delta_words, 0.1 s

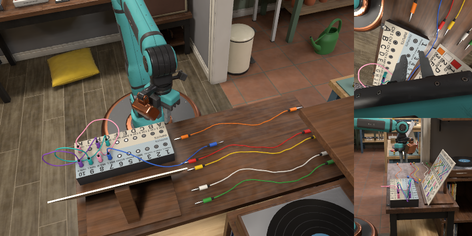R -89 745 680, -5 100 -7, 79 0 -61, 26. Camera 1726, -4 74 67, 100 6 0

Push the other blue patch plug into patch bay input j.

R right 50 down 10 near 2 tipaway 9 cw 12 tipright 9
